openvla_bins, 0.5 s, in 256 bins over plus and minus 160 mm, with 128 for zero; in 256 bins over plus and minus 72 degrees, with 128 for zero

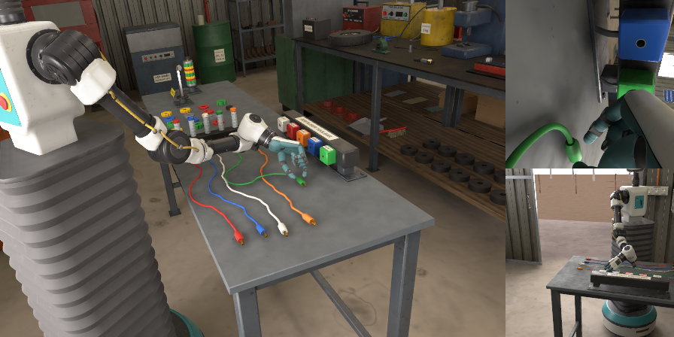R 147 19 1245, 28 89 -37, 95 -21 22, 11, tips 15 28 124, 15 66 126, 6 43 74, -10 40 66, -22 39 60. Base. Camera 1474, -9 -89 -44

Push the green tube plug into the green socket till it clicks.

130 138 133 128 128 127 34 128 128 128 128 128 128 128 128 128 128 128 128 128 128 128 128 128 128
